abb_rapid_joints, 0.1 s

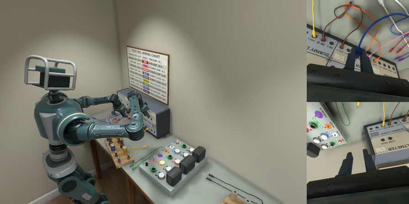R joints 94 49 -81 110 71 -86 60, 529 -200 1114, 49 0 -87, 0 100 0, 28. L joints 59 30 -61 101 44 -96 72, 529 131 965, 39 5 -92, -25 97 -5, 14. Torso joints 445. Base. Camera -146 -1116 1779, 56 70 -44, 77 -64 -2
T_ROB_R: MoveAbsJ [93.7,48.9,-80.7,109.5,70.7,-85.7,60.0], vmax, fine, tool0;
T_ROB_R: g_MoveTo 27.6;
T_ROB_L: MoveAbsJ [58.6,29.6,-61.2,101.2,43.5,-96.3,72.0], vmax, fine, tool0;
T_ROB_L: g_MoveTo 13.5;
Set_torso [445.2];
Set_base [0.0,0.0,0.0];

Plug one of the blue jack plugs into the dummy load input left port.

T_ROB_L: MoveAbsJ [56.7,24.9,-62.1,94.5,42.2,-86.9,66.8], vmax, fine, tool0;
T_ROB_L: g_MoveTo 0.0;
Set_base [0.2,0.0,0.0];
